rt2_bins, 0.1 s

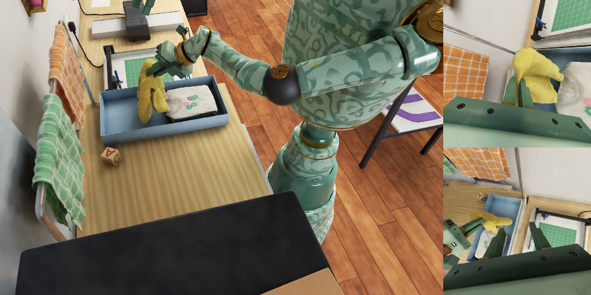R 461 -426 303, 56 14 -81, 23 -97 0, 50. L 502 -262 179, 67 -46 -58, -59 13 -79, 7. Base. Camera 678 562 795, -29 -57 -76, -90 44 1

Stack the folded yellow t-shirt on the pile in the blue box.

0 128 128 128 128 128 128 139 129 128 125 127 126 128 238 128 128 128
